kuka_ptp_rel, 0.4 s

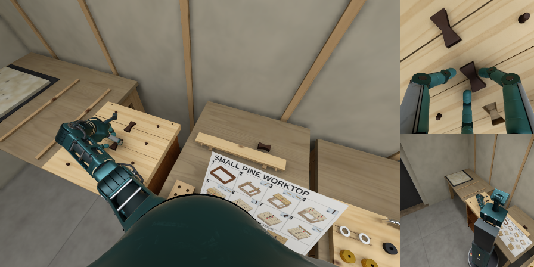R joints -48 47 52 -40 -67 -135, 551 379 114, 19 -13 -97, -98 -11 -18, 51, tips 0 -34 152, 29 17 152, -30 17 151. Torso joints 712. Base. Camera 102 -5 777, 58 -3 -82, -6 -100 0

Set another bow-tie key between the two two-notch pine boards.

PTP_REL {A1 0.01, A2 -0.03, A3 3.35, A4 0.86, A5 -2.51, A6 -2.28}
GRIP(57.2)
SET_middle({middle_x -0.5, middle_y -0.7, middle_z 1.4})
